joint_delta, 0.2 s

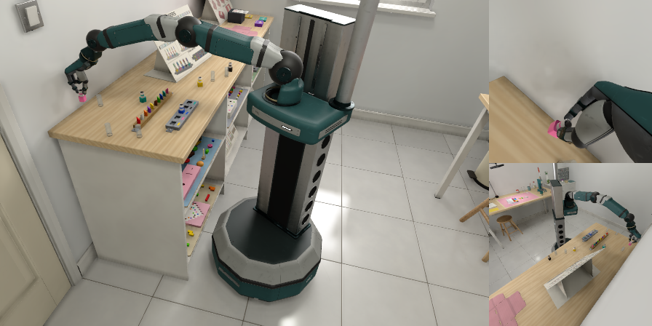R joints 59 71 37 35 0, 488 -671 898, 0 0 -100, 52 -86 0, 5, tips 15 31 124, 16 59 125, 7 44 68. Torso joints 619. Base. Camera 948 610 1526, -60 -51 -62, -68 73 6

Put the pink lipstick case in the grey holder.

R500498494509500495t501506498i501495499m500500500 B500500500
